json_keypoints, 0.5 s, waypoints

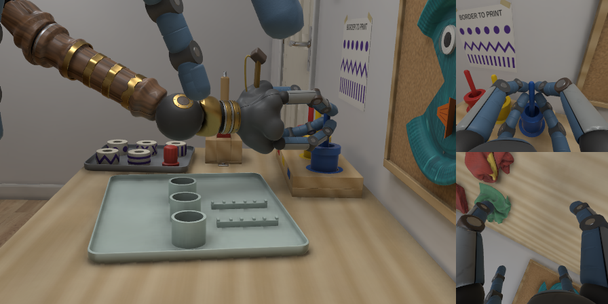R 659 -337 270, 33 -17 -93, 18 98 -11, 195, tips 0 -110 179, 109 0 179, 0 109 179, -109 0 179. L 756 340 142, 84 54 -3, 40 -58 71, 20, tips 0 20 178, 20 -2 178, 2 -19 178, -18 2 177. Base. Camera 800 -608 296, -23 94 -24, 97 24 2
{"right": {"points": [619.7, -317.0, 381.3, 639.8, -442.4, 282.0, 679.0, -232.0, 257.7], "thumb": [0.0, -109.6, 178.9], "index": [109.4, 0.0, 179.0], "middle": [0.0, 109.4, 179.0], "ring": [-109.4, 0.0, 179.0]}, "left": {"points": [655.4, 275.6, 145.8, 764.2, 328.9, 155.8, 748.3, 351.9, 127.6], "thumb": [0.0, 19.9, 178.1], "index": [19.9, -2.2, 178.4], "middle": [2.3, -19.4, 177.7], "ring": [-18.5, 2.1, 177.5]}, "base": [0.0, 0.0, 0.000]}

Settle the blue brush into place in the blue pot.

{"right": {"points": [620.6, -317.5, 381.6, 640.1, -442.3, 281.4, 678.9, -231.7, 258.1]}, "left": {"points": [654.9, 275.6, 145.6, 767.4, 323.9, 161.0, 744.1, 357.1, 120.8], "thumb": [0.0, 28.7, 178.0], "index": [29.0, -0.4, 178.3], "middle": [0.7, -29.0, 178.1], "ring": [-28.3, 0.9, 177.9]}, "base": [0.1, 0.2, 0.000]}
